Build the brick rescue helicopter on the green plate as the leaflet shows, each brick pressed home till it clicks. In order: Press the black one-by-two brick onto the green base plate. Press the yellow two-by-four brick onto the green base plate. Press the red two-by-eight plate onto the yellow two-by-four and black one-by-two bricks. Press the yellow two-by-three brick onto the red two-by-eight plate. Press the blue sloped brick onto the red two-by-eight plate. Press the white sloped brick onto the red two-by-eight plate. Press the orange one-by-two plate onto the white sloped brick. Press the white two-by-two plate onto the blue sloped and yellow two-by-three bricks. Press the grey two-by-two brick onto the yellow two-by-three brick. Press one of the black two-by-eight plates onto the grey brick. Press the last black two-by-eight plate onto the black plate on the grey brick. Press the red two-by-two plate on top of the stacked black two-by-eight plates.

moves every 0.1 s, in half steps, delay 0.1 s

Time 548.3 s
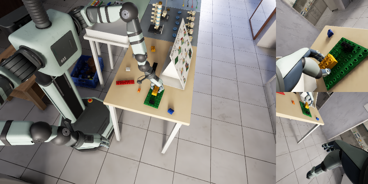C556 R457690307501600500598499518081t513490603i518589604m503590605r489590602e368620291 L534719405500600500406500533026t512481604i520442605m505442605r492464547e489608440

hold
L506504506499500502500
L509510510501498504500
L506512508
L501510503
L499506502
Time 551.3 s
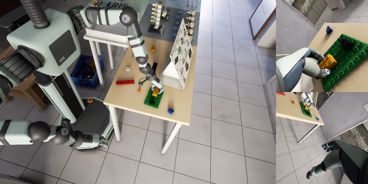C556 R456690307501600500598499518081t513490603i518589604m503590605r489590602e369619291 L536723405499600500405499532025t511482604i519444605m505444605r492463546e491614440

hold
hold
L496518505t502479494i499509497m500508497
L496504505t500499500i500501500m500501500
L496502505t500501500i500499500m500499500
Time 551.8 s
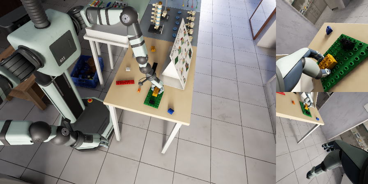C556 R457690307501600500598499518081t513490603i518589604m503590605r489590602e369619291 L536723405498600500405498532026t511483604i519444605m505443605r492463546e491613440

L496502505
R495496502500500500500 Lt500499500i500498500m500499500
L496500505t500500499m500499500
R499498504 L497492503t500504499i500495500m500495500
L499480504t501496500i500499501m501500500r500503509
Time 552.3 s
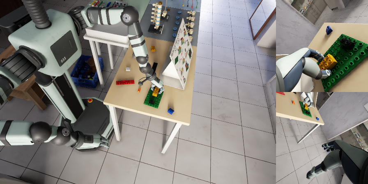C556 R457690306500600500598500518081t513490603i518589604m503590605r489590602e368620291 L535723406498600500405498532031t511485604i519441605m505441605r492463546e490612440

L499472502t502487499i500504500m500505499r500503507
L497474501t503479496i500510498m500510497r500501504
L497484497t502479495i499510497m500510497r500500498
L496494494499500497500t501485495i499508498m500508498
L496500492t499508503i501498502m500498503r500501504
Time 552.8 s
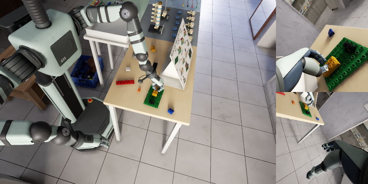C556 R457690307500600500598500518081t513490603i518589604m503590605r489590602e368620291 L535718405499600500405499532001t514464600i519450603m505450602r492466551e489608440

L496500492t499509504i501498502m500499503
L494500494t499508505i501499502m500500503
L494500494501500498500t499500502i500503501m500504501
Lt500497501i500504500m500505500
Lt500494500i500506500m500506500
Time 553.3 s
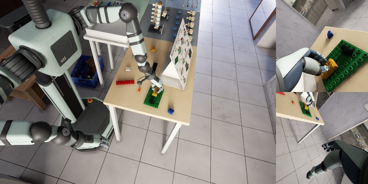C556 R457690307500600500598500518081t513490603i518589604m503590605r489590602e368620291 L534718402500600500405500532007t513471605i520450606m505451606r492467556e489608438

Lt500494500i500506500m500506500
Lt500494500i500505500m500505500
L499506502t500496499i500503499m500502499
L497514501t501489496i499506498m500506497r500500498
L497520503t502482492i498509496m499509495
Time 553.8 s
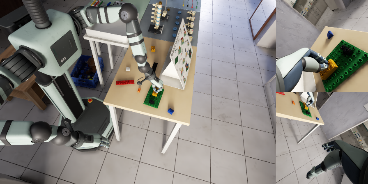C556 R457690307500600500598500518081t513490603i518589604m503590605r489590602e368619291 L534718402501600500405501532000t513464604i520457605m505457605r492467556e489609438

L495524502t502480491i498510496m499510495r500500497
L494530504
L490536505i498507497r500500498
L490540505t502486494i498504498m500505497r500500498
L490546505t501492497i499501500m500502499r500500498
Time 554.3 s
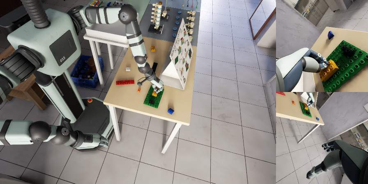C556 R456690307501600500598499518081t513490603i518589604m503590605r489590602e369619291 L535719402503600499405503532000t512463604i519461604m505461604r492466552e489610438

L489550507t501494498i499500500m500501500r500499498
L488552509t501492497i500499501
Lt502490497i500499501m500501500
L486552510t502488496
Lt502487496i500499501m500501500
Lt502485495i500499500m500502499
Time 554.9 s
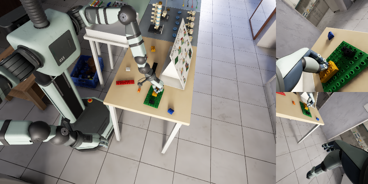C556 R456690307501600500598499518081t513490603i518589604m503590605r489590602e369619291 L536719401503600498405504532000t512466605i518463603m505462603r492466550e489611438

Lr500499499
Lt502491497i502492503m499503497
Lt501509502i503479506m498507488r500500501
Lt499529502i498463505m499508473r500501503
Lt500535501i496452503m500504463r500501504
Lt499534499i496451502m501499471r500501505
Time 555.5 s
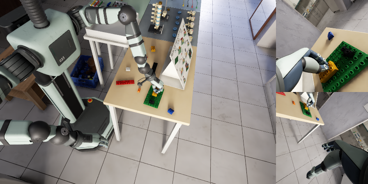C556 R456690307501600500598499518081t513490603i518589604m503590605r489590602e369619291 L535719401503600498405504532000t511470605i517461603m504469580r492466552e489611438

Li499453503
Lt501539498i497449501m501497494
Lt501545496i496443498
Lt501548493i496441495m500498498
Lt502550489i498486495
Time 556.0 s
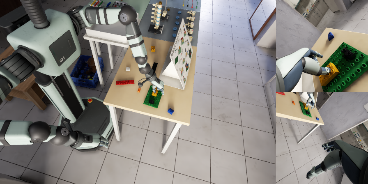C556 R456690306501600500598499518081t513490603i518589604m503590605r489590602e369619291 L537719400503600498405503532032t513480606i513408603m505464562r492466555e490611438

Lt503552486i500502501
L501500503500500500500t503548481i501510504
Li500508503
Lt499505497i500505502
Lt498488506
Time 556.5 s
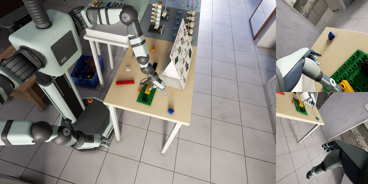C556 R457690307500600500598500518081t513490603i518589604m503590605r489590602e368620291 L538719401501600499405501532076t516527595i513413604m505463562r492466556e489611438

L497496501499500497500t496482508
Lt498483507
L499498504t498491503i500501500
L488490511500508500500t500493502i500505500
L471482517501518503500t500493501i500508497
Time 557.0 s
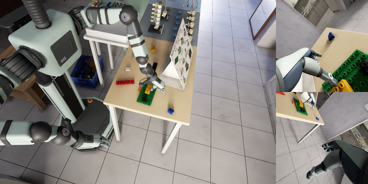C556 R457690307500600500598500518081t513490603i518589604m503590605r489590602e368619291 L537718401502600499406502534057t513509603i513416605m505463562r492466556e489609438

L444488527501532504500t500491497i500510492
L423498538502546505500t500490494i500510489
L413504543504554506500i500509489
L413508541504554506500i500503494
L411510541504554506500t502503492i500502496
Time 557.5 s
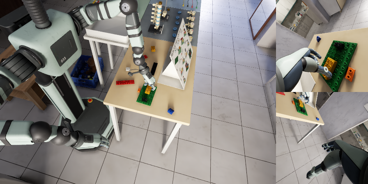C556 R457690307500600500598500518081t513490603i518589604m503590605r489590602e368619291 L517717410498600502428497569031t511491604i513431593m505463562r492466556e489602448

L411510541504554506500t502504491i500501499
L411510541505554504500t499501489
L411510541507554505500t499499493
L414508539507552505500t500497495
L424508535506546502500t500499500i500501500
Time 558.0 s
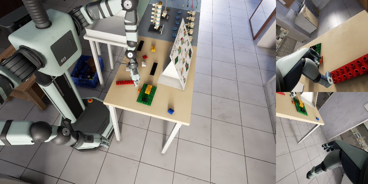C556 R457690307500600500598500518081t513490603i518589604m503590605r489590602e368619291 L493719421497600509470491595031t513492592i513432592m505463562r492466556e490601454

L444506527504534501500t500497501i501504499m500500499r500500499
L464504517502522501500t500499499i500499500m500501500r499500500
L482502509502510501500i500499500r499500500
Lr500500501
Lt500500499
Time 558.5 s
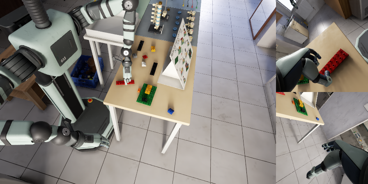C556 R457690307500600500598500518081t513490603i518589604m503590605r489590602e368619291 L484720425498599512488488599029t513490591i513432591m505464562r491466555e490602455

hold
hold
L497506503
L494516506498500499500
L494526506496500499500
L495534507
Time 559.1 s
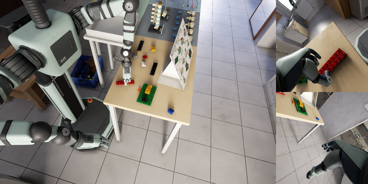C556 R457690307500600500598500518081t513490603i518589604m503590605r489590602e368619291 L483724425498599511488489599029t513490591i513432591m505464562r492466556e491606455

L496534505
L497526503
L497514501
hold
L499502504i500498502
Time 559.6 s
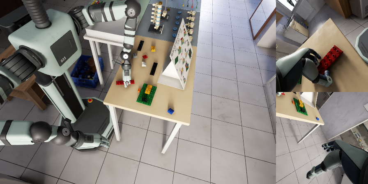C556 R457690307500600500598500518081t513490603i518589604m503590605r489590602e368619291 L483729425499600510487490599028t513490591i513434590m505464562r492466556e493611456

hold
Lt500497500i500502502
Lt500495500i500504501
L497500503i500504501
Lt501496500i501504501
Lt501497500i501504501
Li501504501
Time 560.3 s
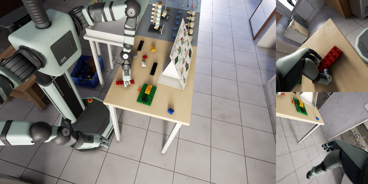C556 R457690307500600500598500518081t513490603i518589604m503590605r489590602e368619291 L483729425498599510487490599021t513485591i514438591m505464562r492466556e493611456

L499500504t500498500i500505501
Lt500498500i500505500
Lt500496500i500505500
Lt500499499i500501499r500500499
Lt500496498i500504498m500500498r500500498
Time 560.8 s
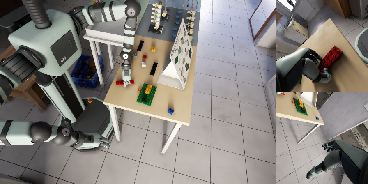C556 R457690307500600500598500518081t513490603i518589604m503590605r489590602e368619291 L483729426498599510488489599017t514483591i514443592m505464562r492466556e493611456

L499502502t500493498i501506497m500500497r500500497
Li501507497
Lm500500497r500500498
Lm500500497r500500498
Lr500500498
hold
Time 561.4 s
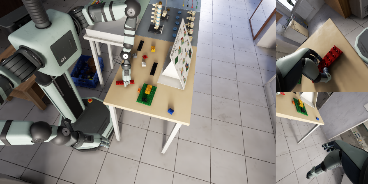C556 R457690307500600500598500518081t513490603i518589604m503590605r489590602e368619291 L483729426498599511488489599016t514482591i514442591m505464557r492466552e493611455

L499494502m500500497r500500498
L500482500
L510468495498494499500
L524454487498484499500m500499498r500499498
L544454477500470500500
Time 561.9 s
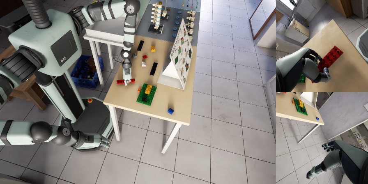C556 R457690307500600500598500518081t513490603i518589604m503590605r489590602e368619291 L485722424498600510482490598016t514482591i514442591m505464554r492466550e491604456

L566468464501458498500
L581482457501450498500
L584490455500448500500t500494497m500499499r500499499
L584490455500446500500
L581490457501446498500
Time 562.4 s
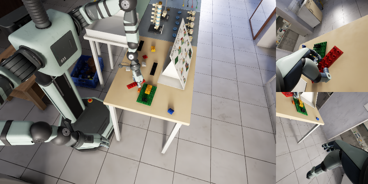C556 R457690307500600500598500518081t513490603i518589604m503590605r489590602e368619291 L506717413494599509441489580017t514482591i514442591m505462553r492464548e487599446

L579490456499446497500
L580492454499446497500
L579494458498448499500
L573498462498454499500
L557506471501464498500
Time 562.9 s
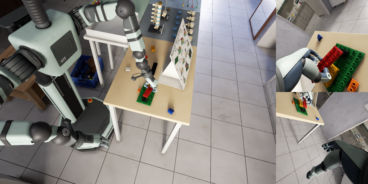C556 R457690306500600500598500518081t513490603i518589604m503590605r489590602e368619291 L528716400491599505411490543017t514482591i514442591m505462552r492464547e486603435

L531514484501478498500
L513514494498490499500
hold
hold
L497500503
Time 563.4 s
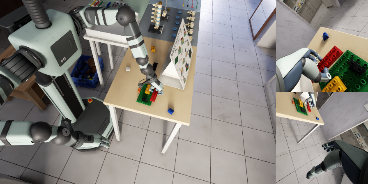C556 R457690307500600500598500518081t513490603i518589604m503590605r489590602e368619291 L533718398491599503406490534017t514482591i514442591m505462552r492464547e486608432

hold
hold
L489486507
L476476513499498502500
L455480520498496506500
L437496527495496507500
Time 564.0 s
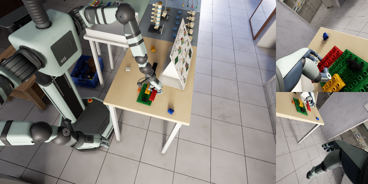C556 R457690307500600500598500518081t513490603i518589604m503590605r489590602e368620291 L529716399489599503406489533017t514482591i514442591m505462552r492464547e485603433

L452512521496496505500
L477520511
L492516506
hold
hold
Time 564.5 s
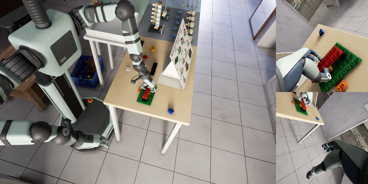C556 R457690307500600500598500518081t513490603i518589604m503590605r489590602e368619291 L521718402486599501406487531017t514482591i514442591m505462552r492464547e486603434

hold
hold
L501502503497500501500
L503508503497502503500
L501510504
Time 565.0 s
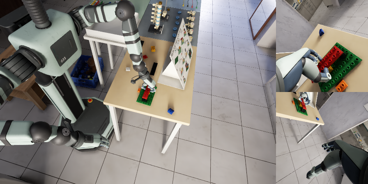C556 R457690307500600500598500518081t513490603i518589604m503590605r489590602e368619291 L521719402486599500406486532017t514482591i514442591m505462552r492464547e486604435

L499508504
L499504502
hold
hold
hold
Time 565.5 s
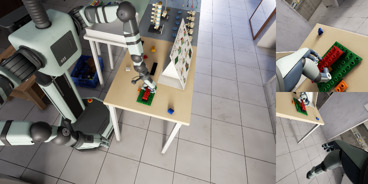C556 R457690307500600500598500518081t513490603i518589604m503590605r489590602e368620291 L521721403485599500406486532017t514482591i514442591m505462552r492464547e487605435

hold
L497500501
L497500501498498499500
L497500501
hold
L499502502
hold
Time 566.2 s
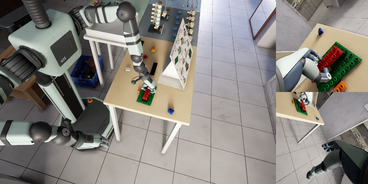C556 R457690307500600500598500518081t513490603i518589604m503590605r489590602e368619291 L521721402485599499406486532017t514482591i514442591m505462552r492464547e487605435

L499504502
hold
L497504503
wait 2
L499498504
L499494504i501507498r500499499
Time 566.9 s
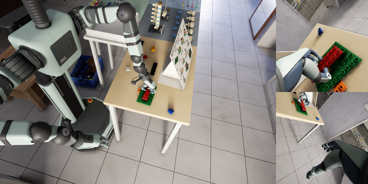C556 R457690307500600500598500518081t513490603i518589604m503590605r489590602e368619291 L521721402485599499406487532017t514481591i514442591m505462552r492464547e487606435

hold
hold
hold
hold
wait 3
L497498503498500499500
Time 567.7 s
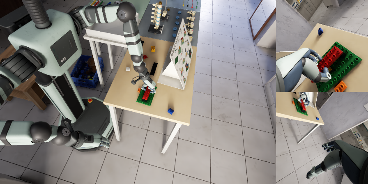C556 R457690307500600500598500518081t513490603i518589604m503590605r489590602e368619291 L521721402485599499406486532017t514481591i514442592m505462552r492463547e487605435

L495498502497500497500
hold
L497502501
L497504501
L499506502
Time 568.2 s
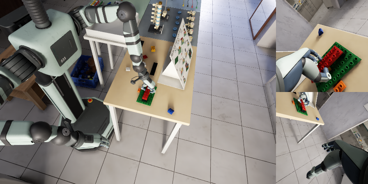C556 R457690307500600500598500518081t513490603i518589604m503590605r489590602e368619291 L520721402487599498406488532017t514481591i514442592m505462552r492463547e487605435

hold
hold
hold
L497502503500502500500
hold
hold
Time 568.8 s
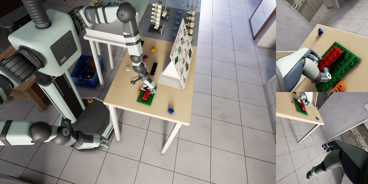C556 R457690307500600500598500518081t513490603i518589604m503590605r489590602e368619291 L520722402487599498406488532017t514481591i514442592m505462552r492463547e487606435

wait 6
L497500503t499497499i500504499
Lt501500500i500501500
Lt500501500i500499500
hold
Lt500502500i500499500
L499498502t500502500i500498500
L499492502t499505500i499494500
L499486502t500498500i500502500m500502510r500503509
L499484502t500493500i500505500
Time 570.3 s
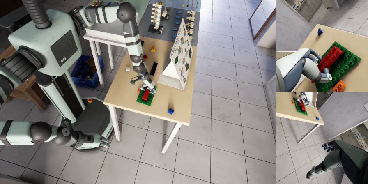C556 R457690307500600500598500518081t513490603i518589604m503590605r489590602e368619291 L520721402487599498406488533023t514485591i514437592m505462552r492463547e487605436

L499486504t501488500i501509500
L500490506499502496500i501505500
L501496509501502490500t500499500i500505500
L503498510502500488500i500504500
L501498509502500488500t500502500i500503500
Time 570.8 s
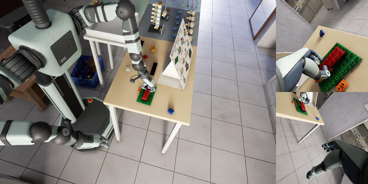C556 R457690307500600500598500518081t513490603i518589604m503590605r489590602e368619291 L520718403491600499406492533008t514475591i515446592m505464562r492466555e486603435

L501498509503500486500t500498500
L501500509502500488500
L500506506500500494500t501497498i501504498
L499514504t500500499i500501500
L499516502t500500499i500501499
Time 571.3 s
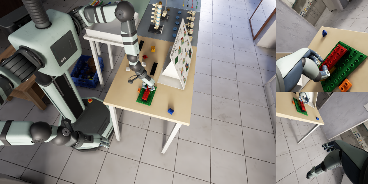C556 R457690307500600500598500518081t513490603i518589604m503590605r489590602e368619291 L521719405500600500406500533005t515474590i515449591m505464562r492466555e486605433

L499514502t500497499i500503499m500499499r500500499
L499520502500500500500t501494499i501504499m500500497r500500497
L499524502t501494499i501505499
L495528502m500500497
L494530504i499500501m500500497r500500498
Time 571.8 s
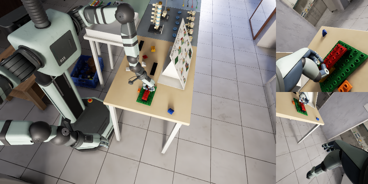C556 R456690307501600500598499518081t513490603i518589604m503590605r489590602e369619291 L522721405502600499406502533000t515469586i516454588m505464559r492466553e486607433

L492532504t500502503i499498503r500500498
L492532504t500503504i499496504m500500497r500500498
L492534506i499495505r500499498
L492536506t500504504m500499499
Lt500505505m500500501r500499500
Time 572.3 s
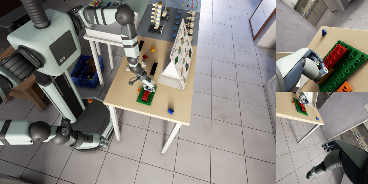C556 R456690307501600500598499518081t513490603i518589604m503590605r489590602e369619291 L522722404502600499406503533000t515468585i517455586m505464556r492466550e487608432

Li498494506m500500503r500500502
hold
Lm500500503r500501502
L491532507r500500502
L491514507t500505505m500500502
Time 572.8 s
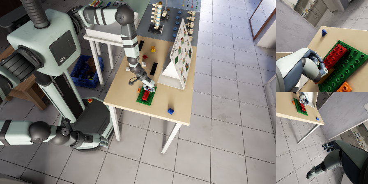C556 R456690307501600500598499518081t513490603i518589604m503590605r489590602e369619291 L522722404502600499406502533000t514468585i517455586m505464559r492466552e487608432

L491496507i498494505
L491488507t500507505i498493505m500500502r500500501e498486506
L494484506t500507503i499493503r500501502e499486508
L496478505t500505502i499494502m500500502
L498476506
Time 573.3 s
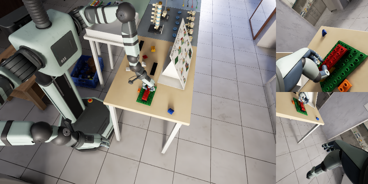C556 R457690307500600500598500518081t513490603i518589604m503590605r489590602e368619291 L521719405501600500406500533007t514475590i515446591m505464561r492466555e486604434

L500472517t500502500r500500501
L502470530
L504476531
L502484524
L499492515
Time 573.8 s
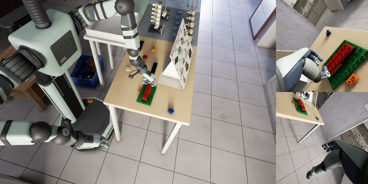C556 R457690307500600500598500518081t513490603i518589604m503590605r489590602e368619291 L522712411501600500406501533010t514477590i514444592m505464562r492466556e485597439

hold
hold
hold
hold
Lt500503504i500496505m500500504
Lt500511511i500486512m499496519
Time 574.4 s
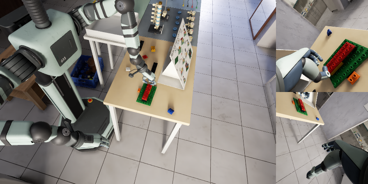C556 R457690307500600500598500518081t513490603i518589604m503590605r489590602e368619291 L522712411501600500406500533011t514477591i514443593m505464563r492466556e485597440

Lt501523514i502475513m499476537
Lt501527510i503474508m500456538
Lt500523503i505481501m501454525
Lt498513499i504491499m501466508
Lt498507498i503496499m501483500
